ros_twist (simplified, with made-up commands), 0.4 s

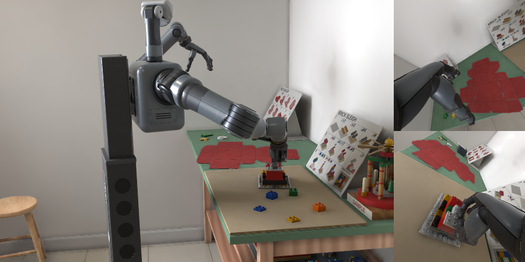R 494 -114 84, 1 1 -100, 52 85 1, 0, tips 19 37 103, 25 54 104, 6 44 66, -13 41 58. L 360 487 448, 0 0 -100, -100 0 0, 96, tips 17 13 122, 29 -106 123, 6 -107 125, -18 -107 121. Base. Camera -285 -1768 629, 26 94 -21, 96 -27 -3

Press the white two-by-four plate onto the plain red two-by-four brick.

right_twist: {linear: {x: -0.001, y: -0.002, z: 0.076}, angular: {x: 0.00, y: 0.00, z: 0.00}}
right_gripper: {position: 0.009}
right_thumb: {thumb_x: 0.000, thumb_y: -0.017, thumb_z: 0.004}
right_index: {index_x: 0.002, index_y: 0.021, index_z: 0.003}
right_middle: {middle_x: 0.000, middle_y: -0.002, middle_z: 0.021}
right_ring: {ring_x: 0.000, ring_y: -0.004, ring_z: 0.020}
left_twist: {linear: {x: 0.000, y: 0.000, z: 0.000}, angular: {x: 0.00, y: 0.00, z: 0.00}}
left_gripper: {position: 0.096}
left_thumb: {thumb_x: 0.000, thumb_y: 0.000, thumb_z: 0.000}
left_index: {index_x: 0.000, index_y: 0.000, index_z: 0.000}
left_middle: {middle_x: 0.000, middle_y: 0.000, middle_z: 0.000}
left_ring: {ring_x: 0.000, ring_y: 0.000, ring_z: 0.000}
cmd_vel: {linear: {x: 0.000, y: 0.000}, angular: {z: 0.000}}
